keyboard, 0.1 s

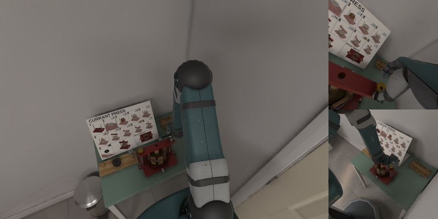R 35 808 549, 0 100 0, -15 0 99, 50, tips 13 12 124, 24 78 126, 6 77 125. Base. Camera 1014, 0 72 69, 100 0 0

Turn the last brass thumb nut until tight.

> a3 w7 x14
